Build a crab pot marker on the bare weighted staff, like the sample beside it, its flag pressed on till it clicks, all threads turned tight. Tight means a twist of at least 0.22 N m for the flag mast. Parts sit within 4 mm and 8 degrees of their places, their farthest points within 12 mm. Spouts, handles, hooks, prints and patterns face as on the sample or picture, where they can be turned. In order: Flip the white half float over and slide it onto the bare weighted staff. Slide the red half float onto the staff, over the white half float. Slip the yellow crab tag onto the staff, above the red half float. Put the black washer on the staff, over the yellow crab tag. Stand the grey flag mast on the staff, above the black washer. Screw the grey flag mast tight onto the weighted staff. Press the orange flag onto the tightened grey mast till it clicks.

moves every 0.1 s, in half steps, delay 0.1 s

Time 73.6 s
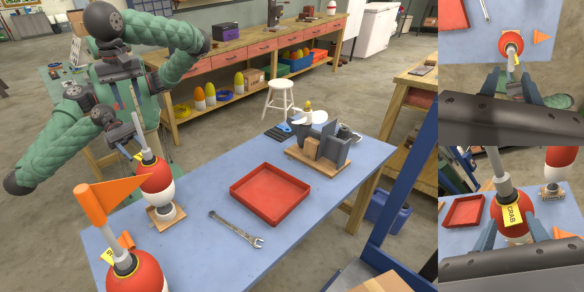C535 R421622415566547442434500425054e276657434 L431570406500600500408500461041e471553521

R500498496500486500500
R496496493500478500500
R494496490500472500500
R492498491500470500500
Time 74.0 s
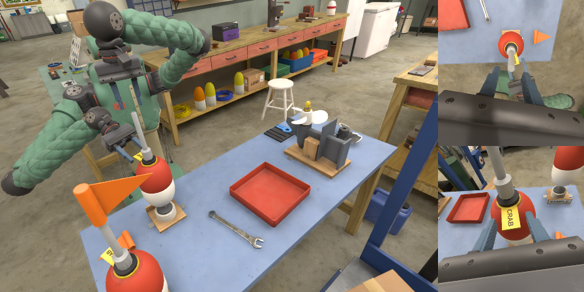C535 R420622413574547453446500416054e271657435 L431570406500600500408500461041e472553521

R492498491500472500500
R494496494500476500500
R496496498500484500500
R496494505499496498500
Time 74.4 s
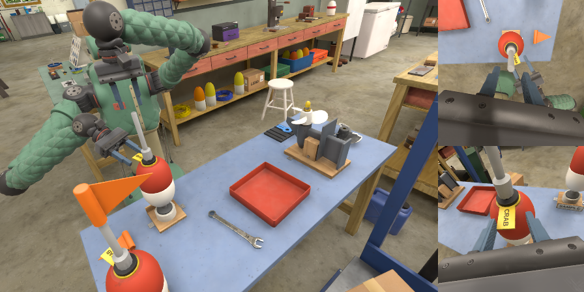C535 R419622411581547465460500408054e266657435 L431570406500600500408500461041e472553521

R490492511499506498500
R480490517500508500500
R472490520
R473490517
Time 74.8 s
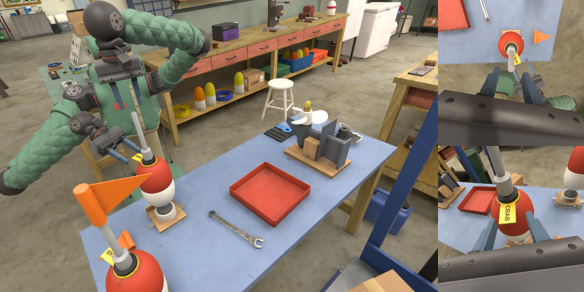C535 R414621414580547463458500409054e262657436 L431570406500600500408500461041e472553521

R478492514
R488494507
hold
hold
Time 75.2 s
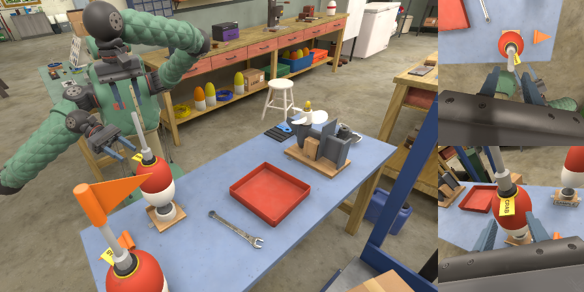C535 R411620415580547463458500409054e259657437 L431570406500600500408500461041e472553521

hold
R497502499501502502500 L502508503
R490510492502502503500 L500520504
R483524480505504508500 L502540503
R475538468509506514500 L501554502
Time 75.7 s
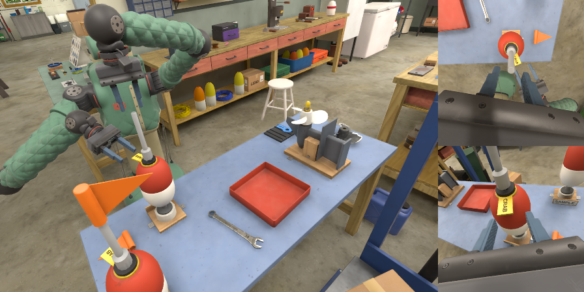C535 R410621414579548463457501410054e258657437 L431573406500600500408500461041e473554521

R467552459512510519500 L502564503
R464562454514514522500e485494502 L502564503500498500485
R465570449515516524500 L500558504
R469568444515518524500 L500546504498500501500
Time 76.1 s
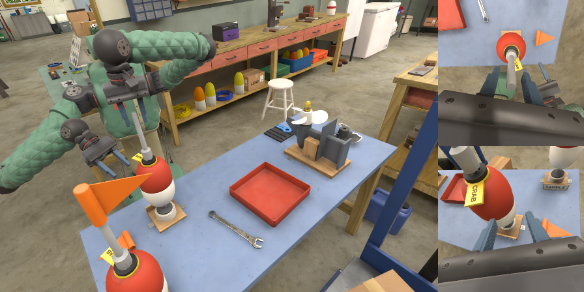C535 R403633405569561462451502413054e254656438 L431587406500600500408500461041e478560521

R477572441516520525500 L502534503
R489572441516520525490 L502520503500500500486
R497574443517520523500 L499506503
R504576443516520521500 L499502503500508500500
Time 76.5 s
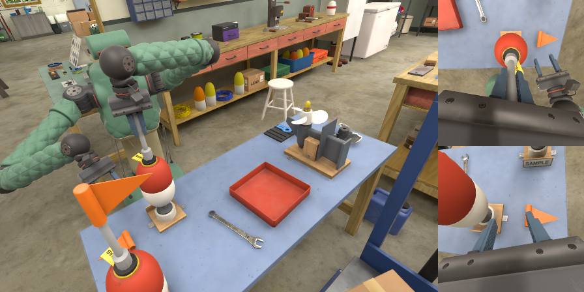C535 R398649392551577462439502421054e257655437 L431594406500600499408500461016e481563521

R513580445514522519500 L501502502500544500500
R519576451513522518500 L502502503500584500494
R518570458512518516500 L502502503500606500500e498532478
R518560468510514512500 L502502503500610500500
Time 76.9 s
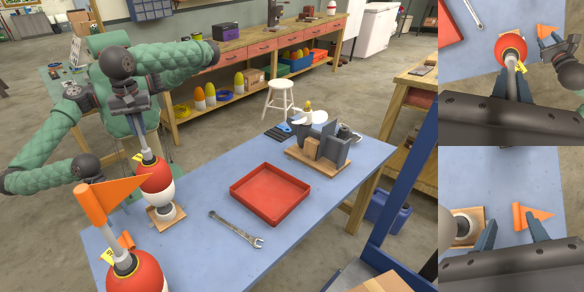C535 R400667379534587465427502432054e267657435 L431594406500600499400500491015e481565520

R513542480505510508500 L500504504500610500500
R510526489503506505500 L500504504500606500500
R505510497 L502504503500608500500
L502504503500610500500e494528480
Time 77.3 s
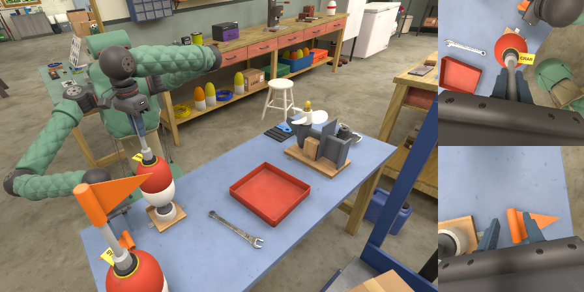C535 R403678374525592468421500438044e275658434 L431594406500600499425500566015e483570519

R501496502 L502504503502610499500
L502504503499610498500
L504504502499608498500
L504504502499608498500
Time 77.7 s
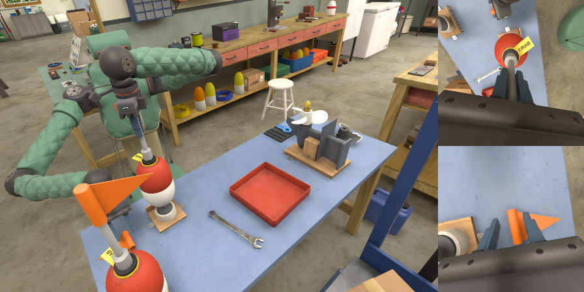C535 R404678374525592468421500438044e276659434 L431595406499600500496500600015e483574517

L501504502499610498500
L501504502499608498500e492522484
L503504501499610498500
L504504502499610498500
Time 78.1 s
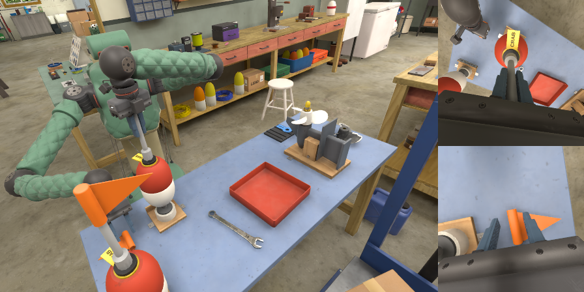C535 R404678373525592468421500438044e276659434 L431595406499600500569500572015e483577515

L503504501499608498500
L501504502497602499510
L501504502497566499508
hold
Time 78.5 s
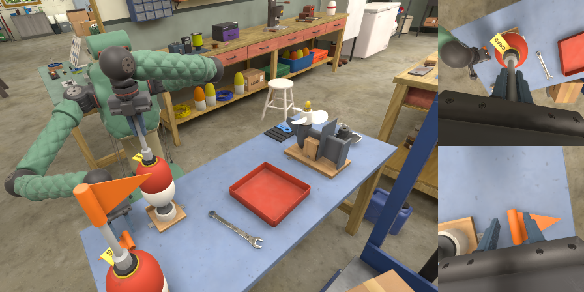C535 R404678373525592468421500438044e276659434 L431595406500600500600500502015e483581514

hold
L500494504500494500500e491492496
L499494506500456500500e486450511
L500494504498416501500e485436517
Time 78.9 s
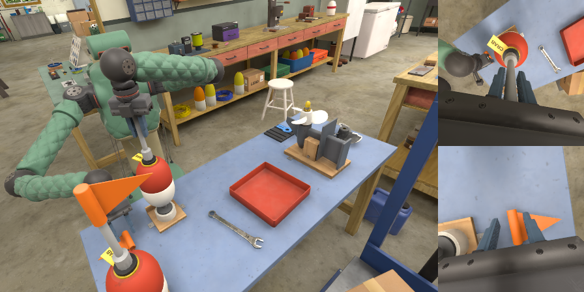C535 R404678373525592468421500438044e276659434 L431596406500600500600500493023e484580514

L502492503497398499500
L502496503500394500500
L501500502500394500500e486490492
L501498502500394500500
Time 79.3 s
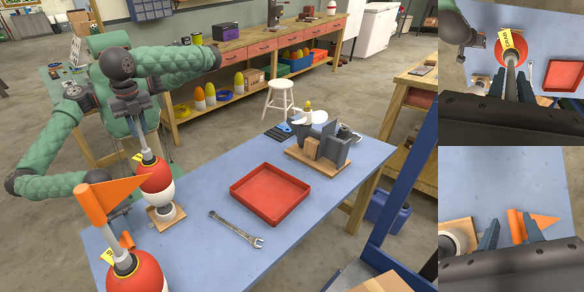C535 R404678374525592468421500438044e276659434 L431595406500600500580500559023e482569519

L500494504498394501500
L500496504498394501500e486488497
L500496504500394500500
L499496503500392500500
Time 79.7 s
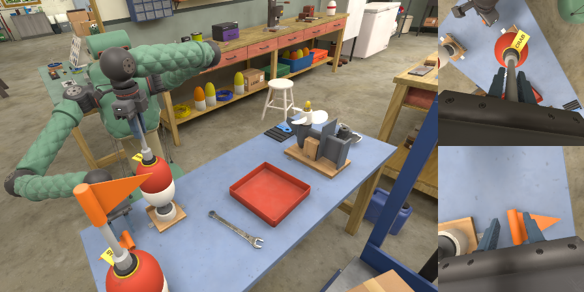C535 R404678373525592468421500438044e276658434 L431595406500600500514500599023e481564521

L501498502498394501500
L501498502498392501500e482486495
L500498504500394500500
L500494504500396500500
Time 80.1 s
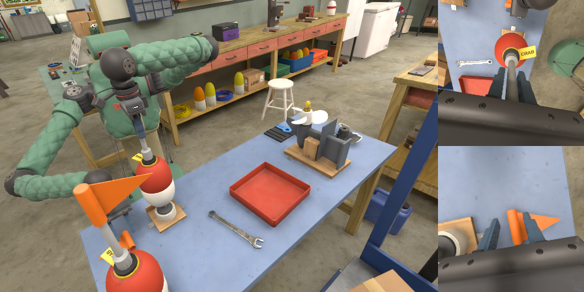C535 R404678373525592468421500438044e276659434 L431596406500600500437500578023e479559523

L501496502498394501500e480486494
L502496503498394501500
L500496504500394500500
L502498503500394500500
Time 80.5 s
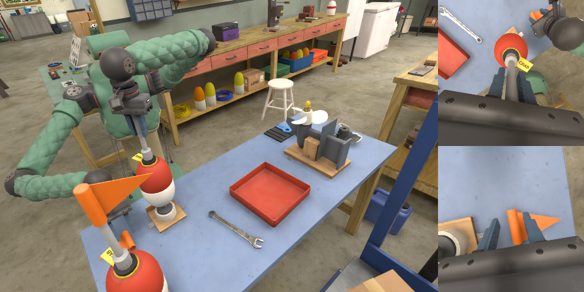C535 R404678373525592468421500438044e276659434 L431595406500600499401500510023e477553525

L501498502500396500500
L499496503500402500500
L500496504500402500500
L500498504500396500500
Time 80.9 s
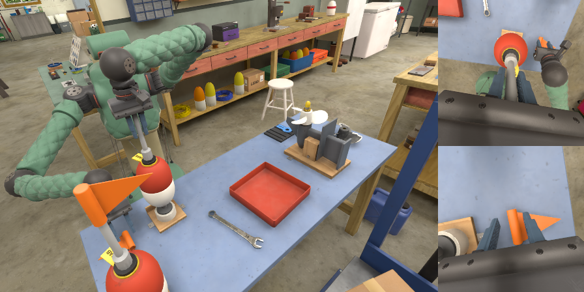C535 R404678373525592468421500438044e276659434 L431595406500600500422500438023e473548527

L502496503498396501500
L502496503500392500500
L502496503500394500500
L499498503500394500500e465480489
